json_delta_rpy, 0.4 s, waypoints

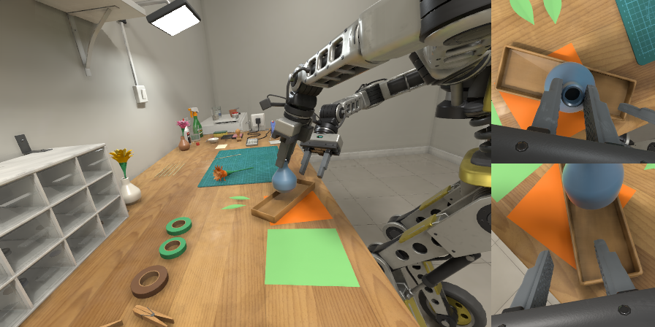R 293 315 61, -9 70 -71, 99 13 0, 45. L 319 409 120, 34 6 -94, 18 -98 0, 24. Camera -44 840 313, 73 -60 -32, -66 -74 -11

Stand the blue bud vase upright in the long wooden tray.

{"right": {"position": {"x": 0.1, "y": 0.2, "z": 0.0}}, "left": {"position": {"x": -2.2, "y": -2.1, "z": -5.8}, "rotation": {"roll": -0.1, "pitch": 0.1, "yaw": 0.0}, "grip": 0.01}}
